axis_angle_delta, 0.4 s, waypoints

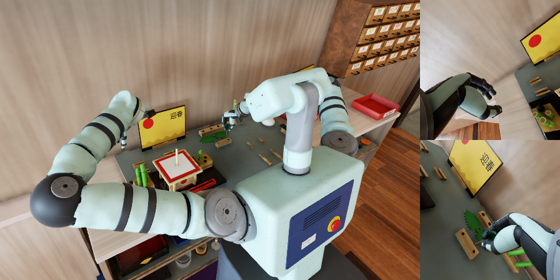R 562 -162 903, 1 0 -100, 97 25 0, 0, tips 13 34 104, 20 46 105, 6 41 104. L 498 330 1055, 0 0 -100, -94 -34 0, 22, tips 13 -22 105, 20 -57 105, 5 -57 105. Base. Camera -179 444 1584, 65 -45 -62, -53 -84 5

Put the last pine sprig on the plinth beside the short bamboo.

right position: -4.0 12.2 2.7; rotation: 0.04 0.00 1.00 14.0; thumb: 0.0 0.5 -0.2; index: -0.1 -0.3 -0.1; middle: 0.0 -0.2 -0.1
left position: 0.0 0.1 0.0; gripper: 2.2; thumb: 0.0 0.0 0.0; index: 0.0 0.0 0.0; middle: 0.0 0.0 0.0
base: 0.0 0.0 0.0
